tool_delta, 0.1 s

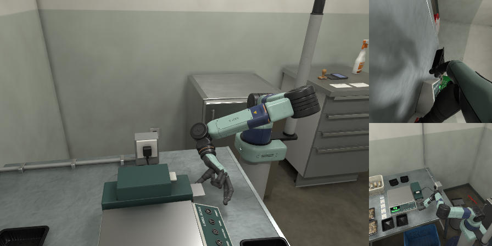R 105 623 682, -38 57 -73, 89 2 -45, 96, tips 14 -17 121, 24 102 126, 6 102 125, -10 40 66, -21 39 60. Camera 1469, 1 45 89, 100 -2 0

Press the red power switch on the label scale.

R505489451500500500499t501507503i500500500m500500500r500500500l500500500
